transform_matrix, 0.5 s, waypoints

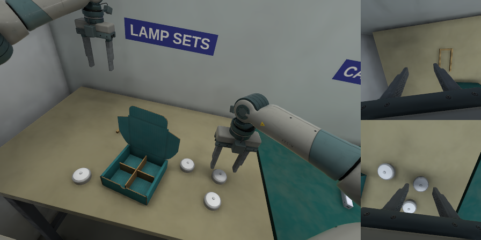R 506 -384 74, 0 0 -100, 8 -100 0, 70. L 741 179 248, 0 0 -100, 0 -100 0, 74. Camera 85 -230 585, 77 5 -63, 17 -98 13
right matrix: 0.997 0.078 -0.003 0.506 0.078 -0.997 0.000 -0.384 -0.003 0.000 -1.000 0.074; gripper: 0.070
left matrix: 1.000 -0.001 0.000 0.741 -0.001 -1.000 0.001 0.179 0.000 -0.001 -1.000 0.248; gripper: 0.074

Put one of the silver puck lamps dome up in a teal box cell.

right matrix: 0.997 0.078 -0.003 0.505 0.078 -0.997 0.000 -0.384 -0.003 0.000 -1.000 0.026; gripper: 0.067
left matrix: 1.000 -0.001 0.000 0.741 -0.001 -1.000 0.000 0.179 0.000 0.000 -1.000 0.248
